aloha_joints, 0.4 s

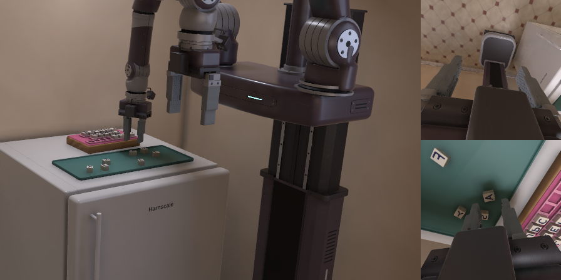R joints 90 53 28 93 2 6 -125, 59 -544 62, 0 -1 -100, 55 -84 1, 36. L joints -9 15 13 115 0 36 9, 391 134 321, 0 0 -100, 0 -100 0, 94. Torso joints 892. Base. Camera 1075 960 554, -65 -72 -26, -76 65 8
[-0.160, 0.261, 0.234, 2.013, 0.000, 0.635, 0.160, 1.00, 1.575, 0.925, 0.489, 1.621, 0.028, 0.098, -2.182, 0.38, 0.892, 0.000, 0.000, 0.000]

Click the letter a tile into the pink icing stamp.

[-0.159, 0.261, 0.234, 2.013, 0.001, 0.635, 0.159, 1.00, 1.575, 0.924, 0.496, 1.626, 0.026, 0.088, -2.195, 0.38, 0.892, 0.000, 0.000, 0.000]
